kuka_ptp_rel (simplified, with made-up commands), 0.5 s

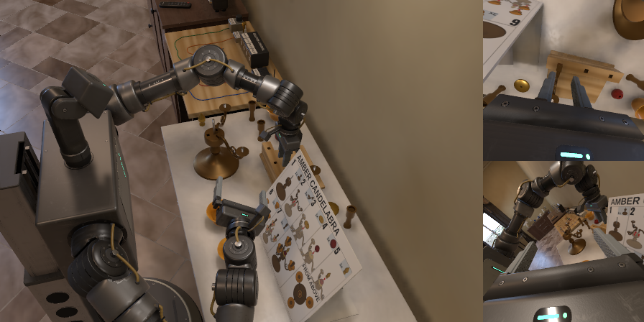R joints 46 47 -18 139 -49 4 -60, 426 -106 336, 25 97 -7, 87 -26 -42, 110. L joints 110 4 -123 60 -75 35 145, 631 141 149, -6 0 -100, -1 100 0, 32. Torso joints 647. Base. Camera 251 -832 1215, 16 67 -72, 97 -24 -1

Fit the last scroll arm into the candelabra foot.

R: PTP_REL {A1 0.07, A2 -0.04, A3 -0.04, A4 0.02, A5 -0.03, A6 -0.05, A7 0.05}
L: PTP_REL {A1 -3.17, A2 0.23, A3 1.05, A4 0.38, A5 1.81, A6 -3.59, A7 2.01}
